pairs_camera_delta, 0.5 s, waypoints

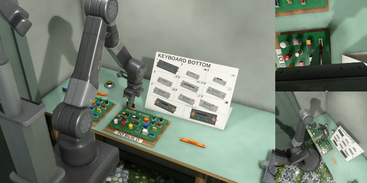R -35 64 1620, -13 76 63, 48 -51 71, 5. Base. Camera 1039, -2 -82 -57

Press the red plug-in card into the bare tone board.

position x=-1 y=+7 z=+5 rotation rx=-0.1 ry=+0.1 rz=-0.2 grip=-5 | base forward=+0 left=+0 turn_left=+0.0
